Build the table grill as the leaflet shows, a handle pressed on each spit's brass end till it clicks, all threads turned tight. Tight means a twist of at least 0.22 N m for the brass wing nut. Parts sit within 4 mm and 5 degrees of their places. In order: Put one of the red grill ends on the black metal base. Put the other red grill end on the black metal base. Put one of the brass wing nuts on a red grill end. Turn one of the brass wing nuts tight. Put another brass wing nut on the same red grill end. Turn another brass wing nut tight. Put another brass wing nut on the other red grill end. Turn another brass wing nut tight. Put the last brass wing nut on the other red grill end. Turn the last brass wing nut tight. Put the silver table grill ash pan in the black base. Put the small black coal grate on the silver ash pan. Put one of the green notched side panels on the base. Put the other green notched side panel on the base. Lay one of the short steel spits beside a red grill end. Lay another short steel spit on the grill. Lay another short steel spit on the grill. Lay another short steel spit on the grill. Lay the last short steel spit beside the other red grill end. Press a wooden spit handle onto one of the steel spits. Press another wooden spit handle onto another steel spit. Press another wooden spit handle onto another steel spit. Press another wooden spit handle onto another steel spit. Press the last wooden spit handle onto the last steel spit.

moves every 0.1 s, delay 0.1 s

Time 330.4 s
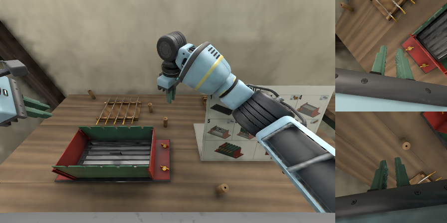C546 R504579345501600503443503418016e564550301 L407567314498590544554538425022e358553247 E500547

R529455490506504502500e543457497 L534525536491479499500e532508563
R531450488506504502500e544449492 L538527538490477498500e535495559
R532448488506504502500e542446486 L538527539490476497500e537489552
R534450487506504502500e542446479 L538528539491475496500e538484546
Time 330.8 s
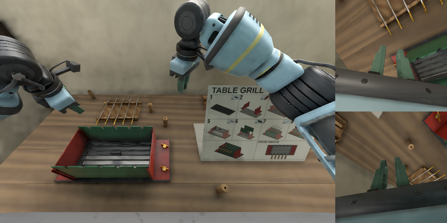C546 R516560340499599512438509422016e582529297 L422577329489595528577526441022e373553272 E500547

R537454486506504502500e542450473 L538529539491475494500e540483541
R544463484507504502500e545468471 L539529540492475493500e545493538
R550472482507504502500e548487471 L540527541493476493500e551504535
R556485480507504501500 L540527539493477492500e553509530
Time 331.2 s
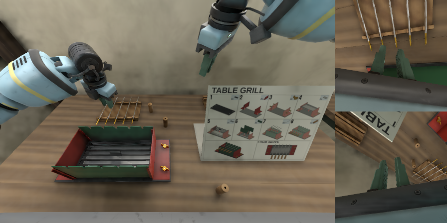C546 R534541334497597523433516427016e602515285 L438589347489599510595513471022e393550289 E500547

R558493480507504501500 L536526536494478492500
R557499479507504501500 L528521528497483493500
R557502478506504501500 L520514520498488495500
R558504478506504500500 L510507511
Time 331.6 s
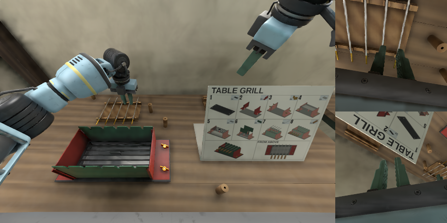C546 R559539325497594534429522433016e624521269 L452599360498600500600502498022e412553297 E500547

R557507479507504500500 L503503503500498499500
R554508480507504500500
R550508482506503500500 L500500500501500499500
R540507486504503500500
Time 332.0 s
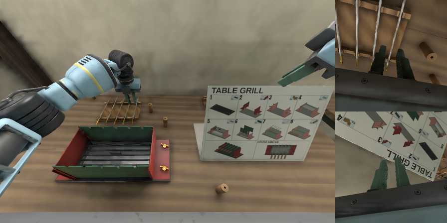C546 R583542316499590544425528440016e639530248 L454600362499600499600501502022e413553297 E500547

R527504490503502500500
R513502496 L499501500
hold
hold
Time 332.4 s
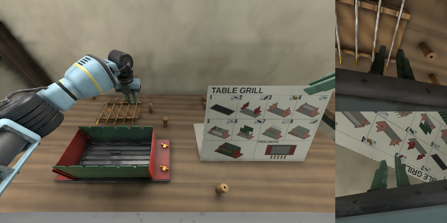C546 R593543313500588547424530443016e642533240 L454600362500600500600500502022e412553297 E500547

hold
L502509501
L503518501
L503525501
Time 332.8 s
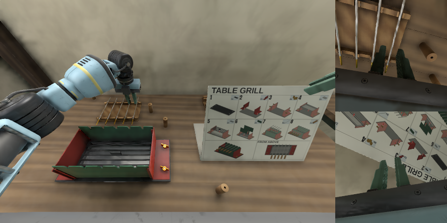C546 R593543313500588547424530443016e642533240 L455603362500600500600500502022e413555297 E500547

L503526501
L502523500
L501516500
L500508500
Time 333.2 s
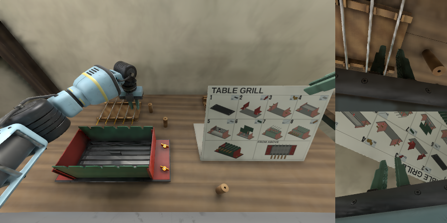C546 R593543313500588547424530443016e642533240 L455613362500600500600500502022e415559297 E500547

hold
L500500500
L500500500500500500478
hold
hold
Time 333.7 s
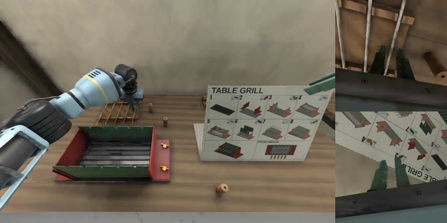C546 R593543313500588547424530443016e642533240 L455614362500600500600500502013e415560297 E500547

hold
hold
hold
L501487499
L501474497
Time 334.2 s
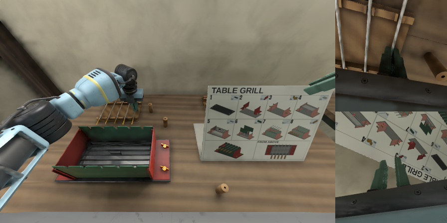C546 R593543313500588547424530443016e642533240 L456614362500600500600500502004e414559297 E500547

R500500499 L504462489
L506457480
L507453474
L509451471e484474497
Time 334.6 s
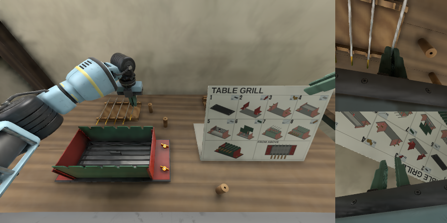C546 R593543313500588547424530443016e642533240 L457597356500600500600500502004e409552296 E500547

L510452468499500499500e483463496
L511455464e482459493
Re500497498 L513465457499501500500e483462491
L514477450499501500500e485473491
